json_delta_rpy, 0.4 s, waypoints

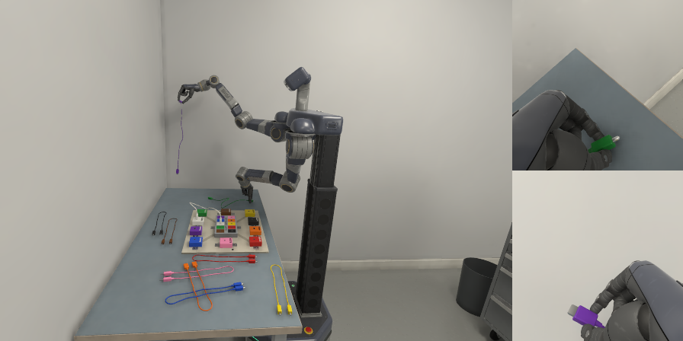R 676 -436 1418, 49 13 -86, 86 8 50, 6, tips 16 31 125, 16 59 126, 6 44 65, -10 42 58, -21 41 53. L 233 -281 823, -11 3 -99, 22 97 0, 1, tips 15 -36 124, 16 -59 125, 6 -45 63, -10 -43 56, -22 -41 51. Base. Camera 397 1345 1485, -11 -96 -27, -99 10 5

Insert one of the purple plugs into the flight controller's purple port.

{"right": {"position": {"x": 0.0, "y": 0.0, "z": 0.4}, "grip": 0.00, "thumb": {"thumb_x": 0.1, "thumb_y": 7.1, "thumb_z": -1.8}, "index": {"index_x": 0.9, "index_y": -7.3, "index_z": -3.0}, "middle": {"middle_x": 0.0, "middle_y": 0.1, "middle_z": 0.2}, "ring": {"ring_x": -0.1, "ring_y": 0.0, "ring_z": -0.1}, "little": {"little_x": 0.4, "little_y": 0.0, "little_z": 0.1}}, "left": {"position": {"x": 7.3, "y": -6.9, "z": -6.6}, "rotation": {"roll": 0.0, "pitch": 1.2, "yaw": -1.7}, "grip": 0.00, "thumb": {"thumb_x": 1.3, "thumb_y": -13.4, "thumb_z": -5.4}, "index": {"index_x": 2.1, "index_y": 13.1, "index_z": -4.8}, "middle": {"middle_x": -0.1, "middle_y": 0.5, "middle_z": 0.2}, "ring": {"ring_x": -0.1, "ring_y": -0.3, "ring_z": -0.2}, "little": {"little_x": 0.7, "little_y": 1.0, "little_z": 0.9}}, "base": {"forward": -0.4, "left": 0.5, "turn_left": 0.0}}
